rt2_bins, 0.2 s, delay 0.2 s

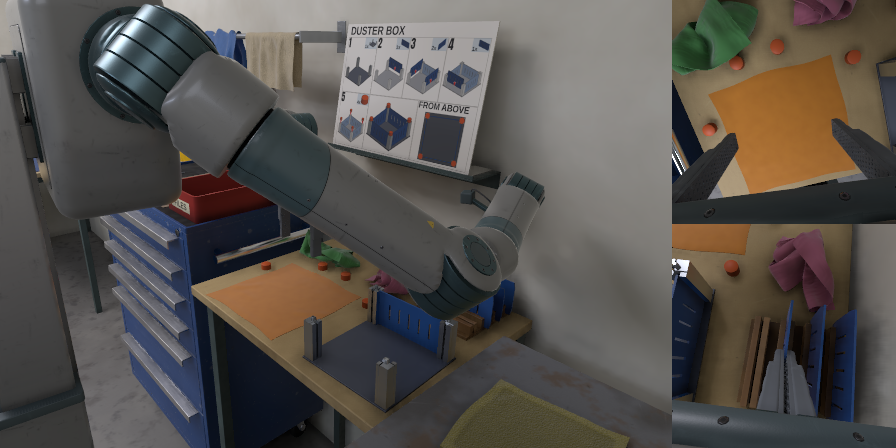R 671 -193 924, -4 42 -91, 99 12 1, 2. L 446 100 983, 0 0 -100, 0 -100 0, 128. Base. Camera -90 -815 1428, 54 77 -36, 82 -57 1

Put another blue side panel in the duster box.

0 128 128 139 128 128 128 255 128 128 128 128 128 128 0 128 128 128
